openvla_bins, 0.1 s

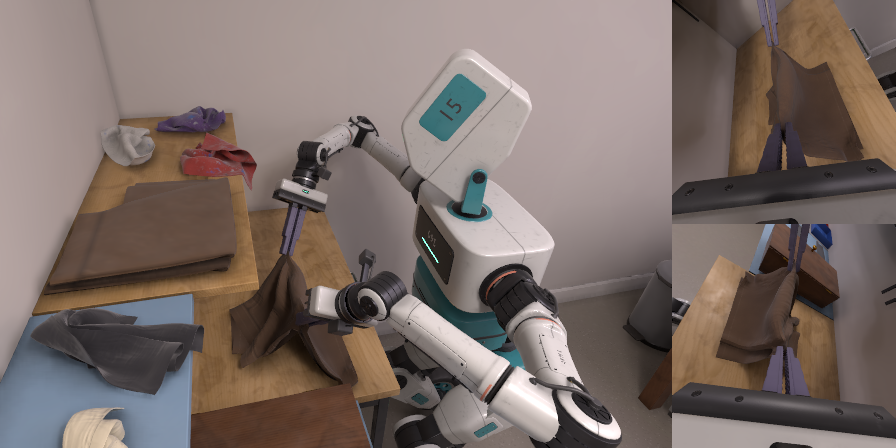R -122 66 1068, -23 96 -18, -85 -29 -45, 5. L -63 194 878, -53 32 79, 85 28 45, 8. Base. Camera 1575, 3 -83 -55

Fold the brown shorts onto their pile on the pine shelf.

129 122 121 127 125 132 9 129 122 121 127 126 131 8 128 128 128
